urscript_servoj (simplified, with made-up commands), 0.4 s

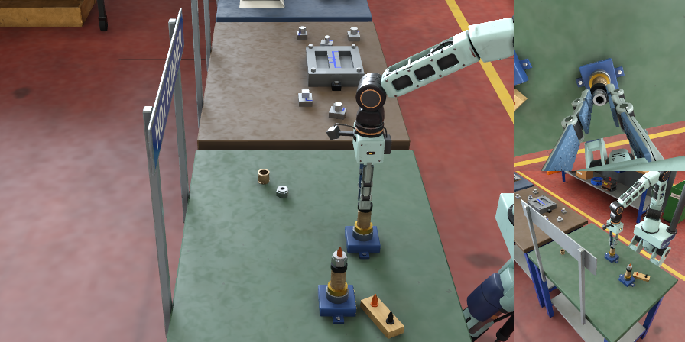R joints -27 15 -34 111 10 57 -12, 449 -20 141, -1 0 -100, 1 -100 0, 25. Torso joints 348. Base. Camera 665 1460 1179, 2 -84 -55, -100 -2 -1
servoj([-0.4641, 0.2587, -0.5916, 1.9387, 0.1735, 1.0020, -0.2170])
rq_move(208)
set_torso([0.348])
set_base([0.000, 0.000, 0.0000])

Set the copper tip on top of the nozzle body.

servoj([-0.4824, 0.2159, -0.5943, 1.9195, 0.1418, 1.0548, -0.1825])
rq_move(195)
set_base([0.000, 0.000, -0.0001])
